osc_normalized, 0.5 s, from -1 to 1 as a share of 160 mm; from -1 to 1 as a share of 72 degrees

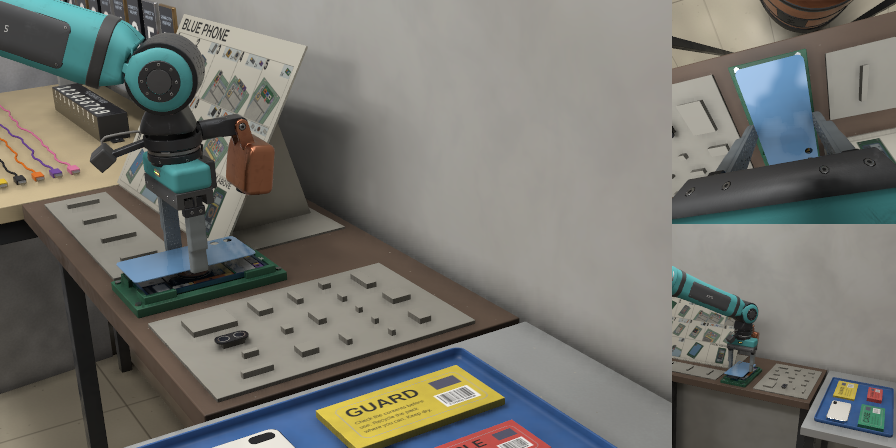R 449 -384 47, 0 0 -100, 26 96 0, 76. Camera -235 -1386 504, 64 68 -34, 71 -70 -6

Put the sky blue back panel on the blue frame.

[0.009, -0.005, -0.039, 0.005, 0.002, -0.003, -0.34]
